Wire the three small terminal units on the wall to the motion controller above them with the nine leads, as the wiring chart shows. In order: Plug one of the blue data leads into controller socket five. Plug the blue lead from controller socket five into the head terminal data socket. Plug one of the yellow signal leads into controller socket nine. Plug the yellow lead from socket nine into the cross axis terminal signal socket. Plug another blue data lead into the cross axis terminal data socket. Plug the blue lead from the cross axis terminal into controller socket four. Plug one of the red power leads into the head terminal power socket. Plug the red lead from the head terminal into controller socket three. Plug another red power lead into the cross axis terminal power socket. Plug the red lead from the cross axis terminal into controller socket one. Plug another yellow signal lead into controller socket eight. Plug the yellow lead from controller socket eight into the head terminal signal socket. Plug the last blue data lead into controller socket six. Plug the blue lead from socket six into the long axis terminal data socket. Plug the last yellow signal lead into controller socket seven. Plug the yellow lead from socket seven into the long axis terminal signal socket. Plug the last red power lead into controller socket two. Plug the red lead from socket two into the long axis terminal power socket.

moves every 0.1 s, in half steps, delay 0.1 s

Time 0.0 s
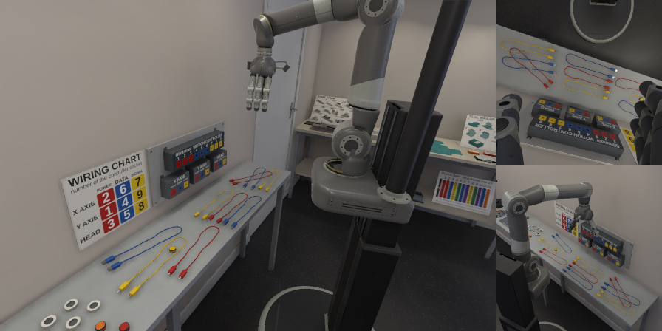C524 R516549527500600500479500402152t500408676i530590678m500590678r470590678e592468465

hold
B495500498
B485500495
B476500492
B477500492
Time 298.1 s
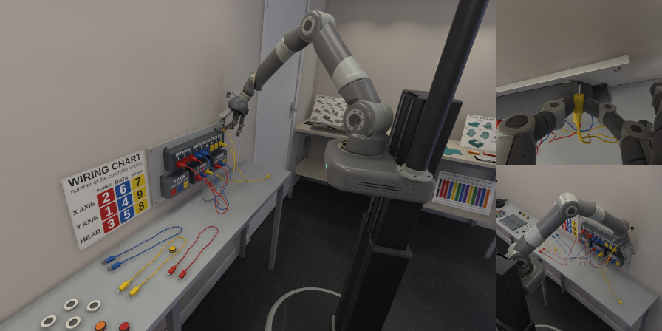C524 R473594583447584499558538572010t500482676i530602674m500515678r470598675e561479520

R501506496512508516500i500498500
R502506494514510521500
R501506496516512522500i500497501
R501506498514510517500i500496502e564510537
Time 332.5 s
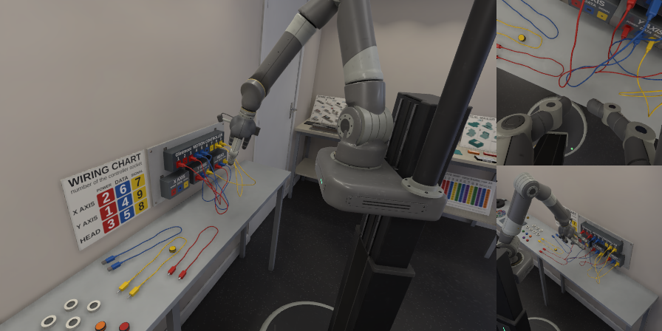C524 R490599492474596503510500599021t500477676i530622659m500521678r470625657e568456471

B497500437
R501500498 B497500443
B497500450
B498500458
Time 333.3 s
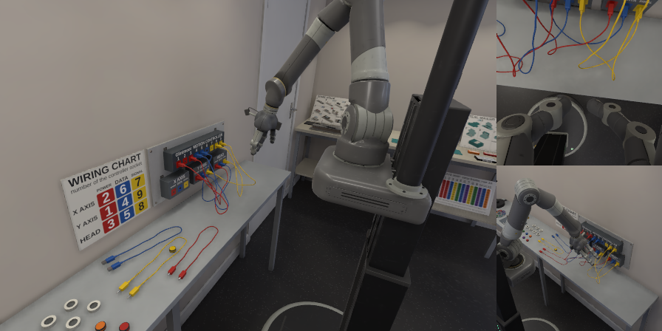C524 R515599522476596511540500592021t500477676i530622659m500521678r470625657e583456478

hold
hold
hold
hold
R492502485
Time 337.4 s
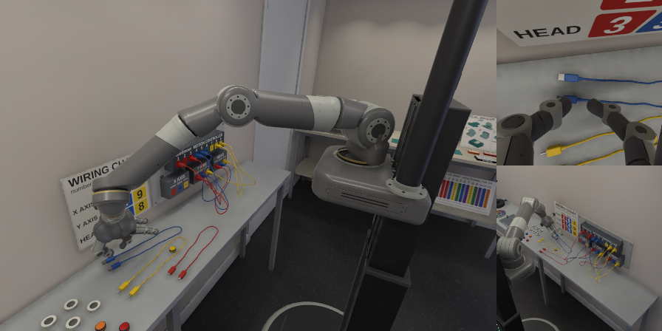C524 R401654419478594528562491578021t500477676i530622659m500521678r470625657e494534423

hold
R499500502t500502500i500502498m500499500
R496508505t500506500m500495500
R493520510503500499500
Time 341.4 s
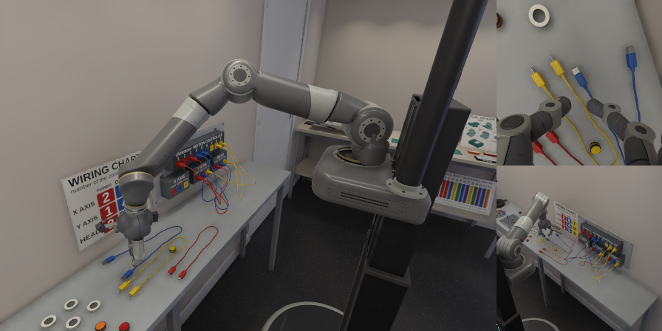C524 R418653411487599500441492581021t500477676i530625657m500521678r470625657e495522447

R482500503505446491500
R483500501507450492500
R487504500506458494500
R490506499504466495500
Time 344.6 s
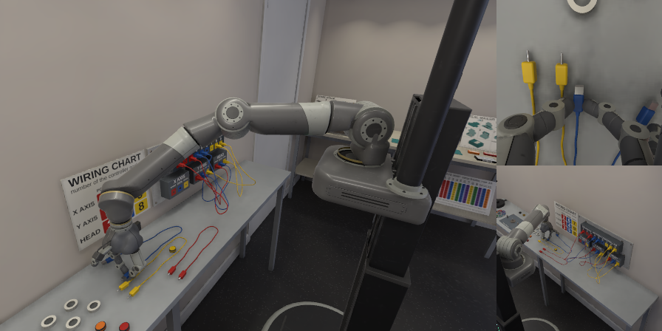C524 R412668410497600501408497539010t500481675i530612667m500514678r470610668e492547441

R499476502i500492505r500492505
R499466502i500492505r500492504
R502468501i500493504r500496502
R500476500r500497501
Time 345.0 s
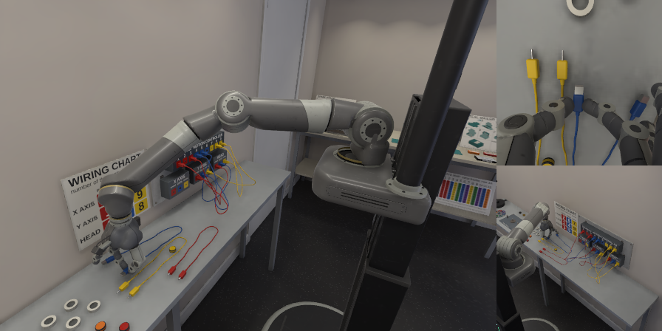C524 R412663410496600501408496539010t500481675i530602673m500514678r470599675e492543442

Rr500497501
hold
R500500500i500498501r500497501
hold
R503490503
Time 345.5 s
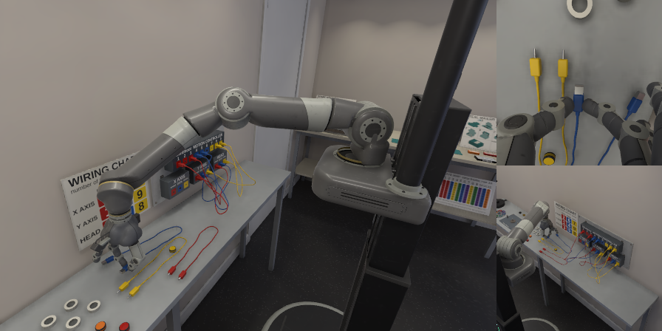C524 R412661410496600501408496539010t500481675i530599675m500514678r470596676e492540443

R507472513497502501500
R509452524e505456539
R513436533496502499500
R517420539494504498500
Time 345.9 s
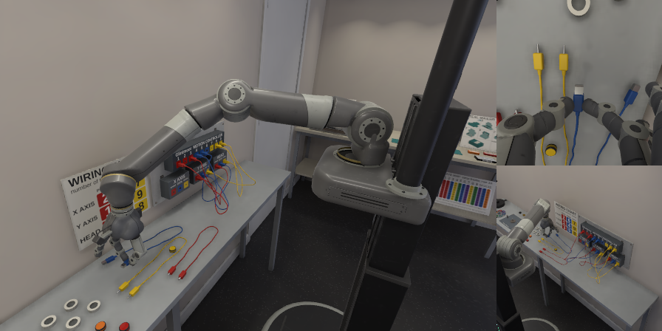C524 R413655413496600501409496540010t500481675i530597676m500514678r470595676e493534447

R519404546494504498500
R522390551494504498500
R523384555494506498500
R520380550492510498500e547418552
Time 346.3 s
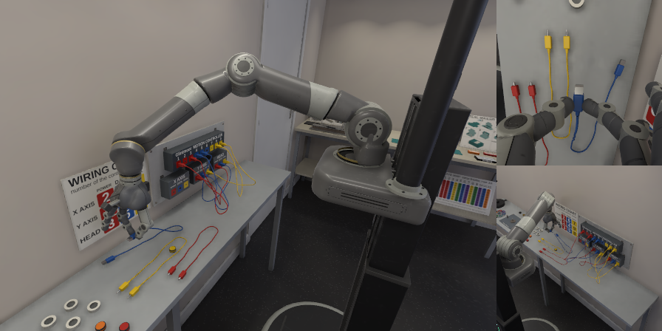C524 R417634422495600497410497543010t500481675i530597676m500514678r470595676e499515459

R515374540492514500500e548426546
R508370530491520501500e549428532
R499368516489526501500e545436518
R489368503489532503500e541442504
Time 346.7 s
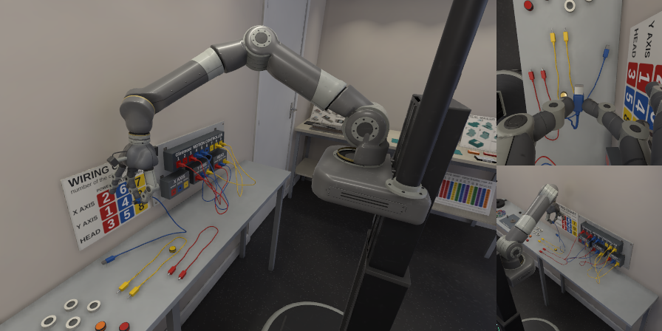C524 R421607432493599491415498553010t500481676i530597676m500514678r470595676e510497469

R482370490489538507500e538444493
R479370485489540507500
R481370481489540509500
R479370481491542510500
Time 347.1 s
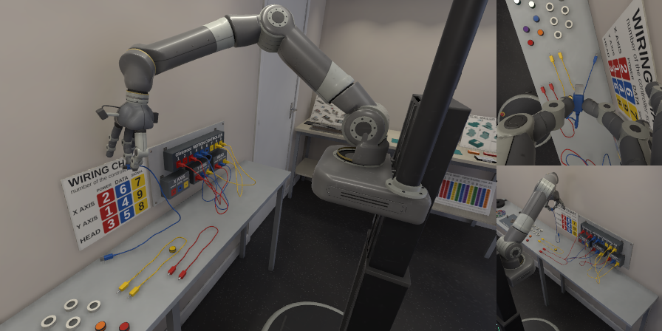C524 R418581431486598487430500572010t500481676i530597676m500514678r470595676e519484468

R481370481493542510500
R490372484495540511500e541454471
R505372489496540511500e548452473
R523374501496540511500
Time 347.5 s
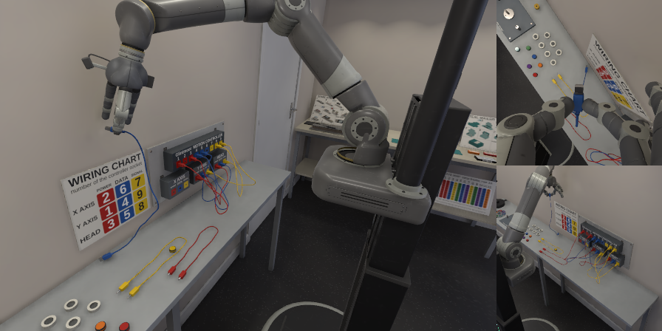C524 R413548426472595488461500592010t500481676i530597676m500514678r470595676e528473461

R539378508497538510500
R552384514498536506500
R560388517501536504500
R564392522501534504500
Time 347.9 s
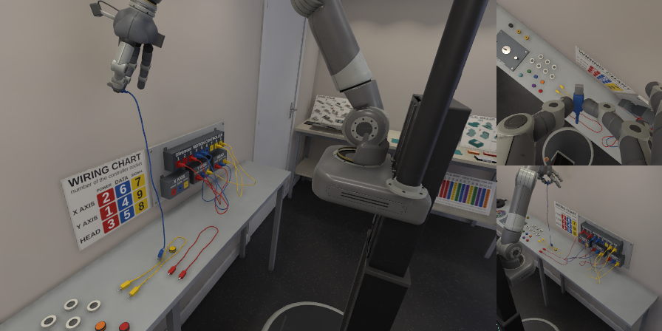C524 R421521428462592496490501599010t500481676i530597676m500514678r470595676e543461454

R568396530501534504500
R572404543501532503500
R578414560502530501500
R583428578501528498500
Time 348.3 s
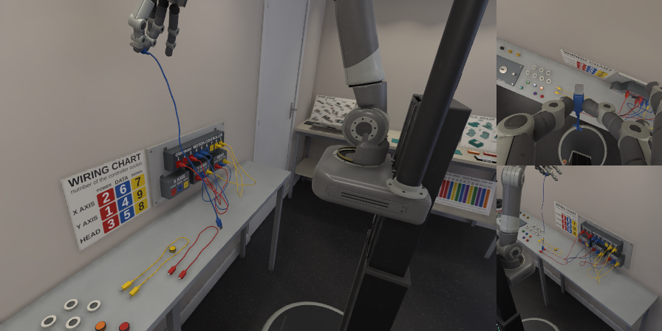C524 R436497434458591506517501599010t500481676i530597676m500514678r470595676e561452447

R586442594499524496500
R586460606500518494500
R583476616499514491500
R584488620499512489500
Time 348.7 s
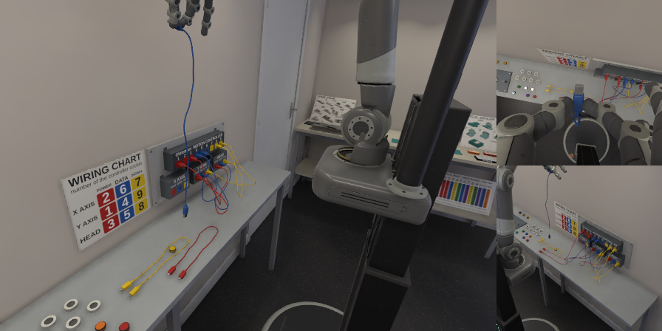C524 R455484454461591514535501594010t500481676i530597676m500514678r470595676e577448441

R583492624499510489500
R579496629499510491500
R576500633498508493500
R571506635499508496500
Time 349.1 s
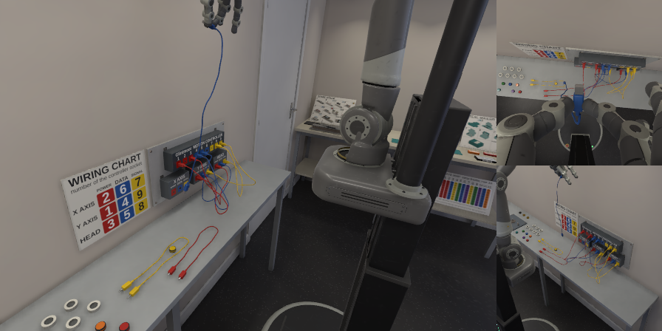C524 R474481481467593515543501590010t500481676i530597676m500514678r470595676e585448437

R564510637501508498500
R556512637502506501500
R551514639503504503500
R548516641505504506500
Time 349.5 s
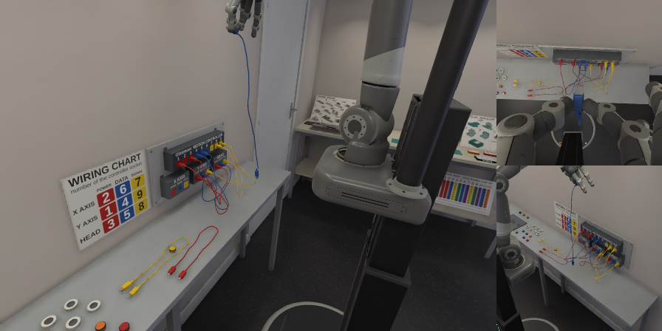C524 R489483511468593516548501588010t500481676i530597676m500514678r470595676e584448441

R546518640505506506500
R546518640505506506500
R546518640506504506500
R545520638506504506500e487514569
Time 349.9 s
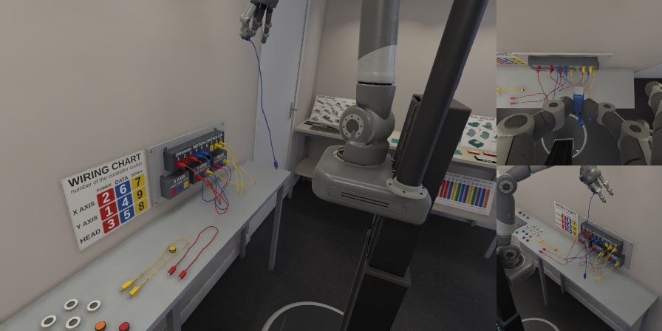C524 R500486542465592519550501586010t500481676i530597676m500514678r470595676e580449452

R544526635505506506500
R539536630505506506500
R530550618505504506500
R524562604505504506500
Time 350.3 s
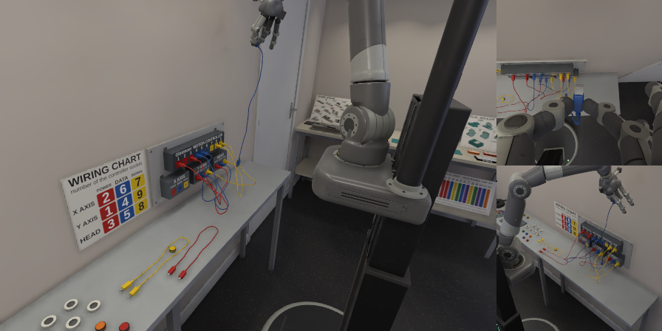C524 R510493572462590523553501585010t500481676i530597676m500514678r470595676e577453469

R518572589503506503500
R512582575
R506588561504504501500
R501592551504506501500
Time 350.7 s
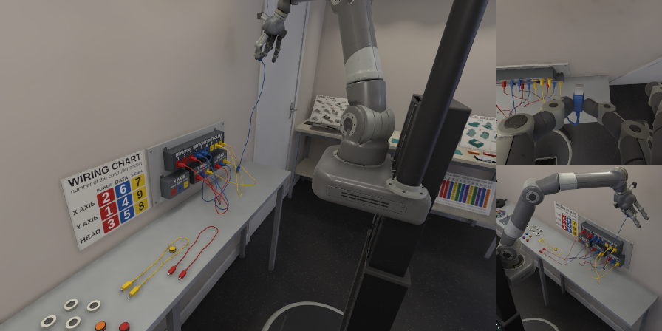C524 R515508593461589525555501583010t500481676i530597676m500514678r470595676e575460484

R499590544
R496590534500504500500
R490588520
R484582499498502499500
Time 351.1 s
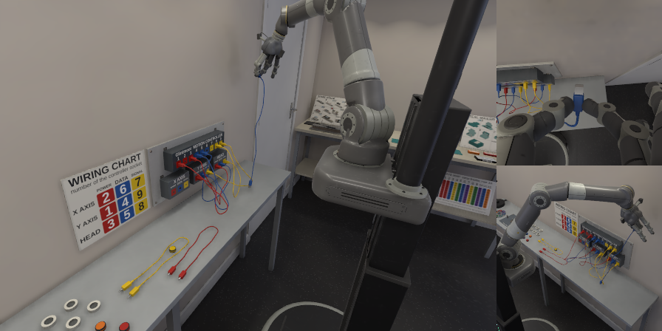C524 R516529604462589526558500582010t500481676i530597676m500514678r470595676e573465492

R479574481496500499500
R473574464494500500500
R468576448486502506500
R465576437480502511500
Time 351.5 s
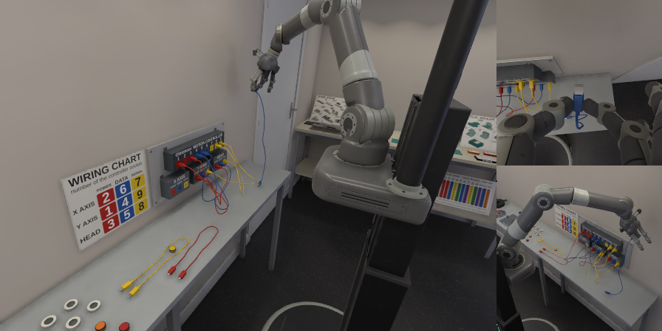C524 R512545602463589524558502582010t500481676i530597676m500514678r470595676e571467493

R464576428477502512500e508502507
R458576426477502514500
R454576433477502514500
R447574448479502512500
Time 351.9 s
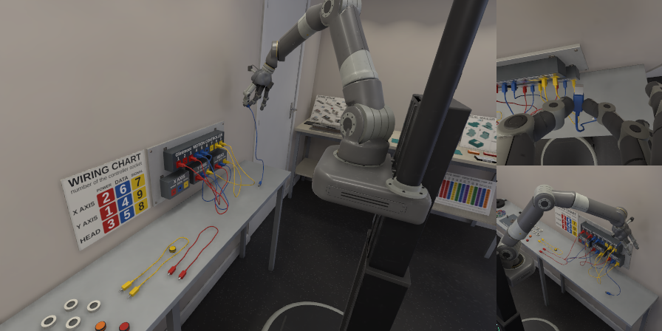C524 R502564585454588510558522578010t500481676i530597676m500514678r470595676e572467495

R442570470484502510500
R438564489489500507500
R439556506492500504500
R442544518497500503500
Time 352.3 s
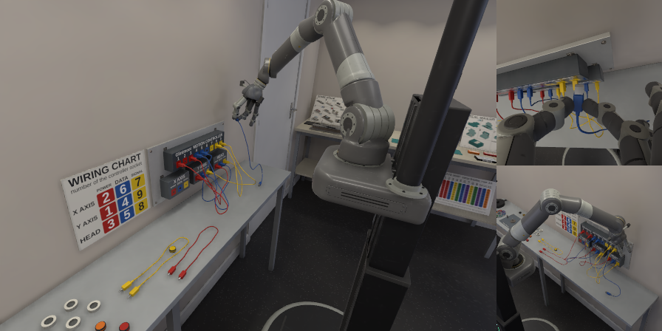C524 R491578578448586500557535574010t500481676i530597676m500514678r470595676e568474502

R447536523
R458526520
R472518514
R485510508
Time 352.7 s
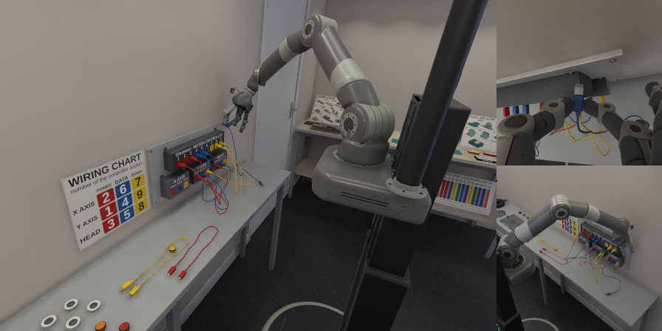C524 R478589582447585497556538573010t500481676i530597676m500514678r470595676e561484509

hold
R499498502
hold
hold
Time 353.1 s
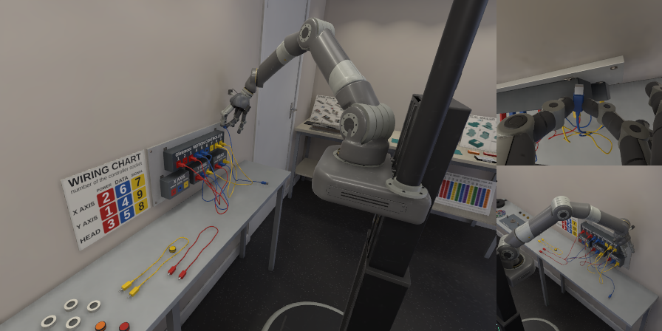C524 R476590583447585498556538573010t500481676i530597676m500514678r470595676e559486510

hold
hold
hold
hold
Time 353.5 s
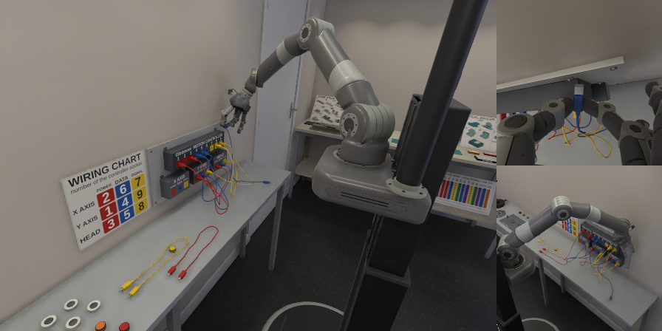C524 R476590583447585498556538574010t500481676i530597676m500514678r470595676e559486510

hold
hold
hold
hold
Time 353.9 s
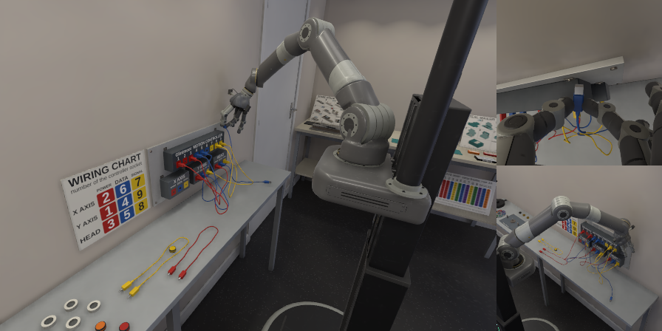C524 R476590583447585498556537574010t500481676i530597676m500514678r470595676e559486510

hold
hold
R498506499
R496510499m500489496
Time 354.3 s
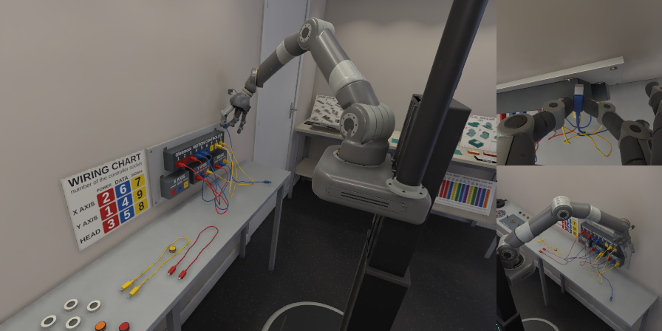C524 R476590583447585498556537574010t500481676i530597676m500514678r470595676e559486510

R494512498t500507498m500490496
R494512498
R497510497
R496508499
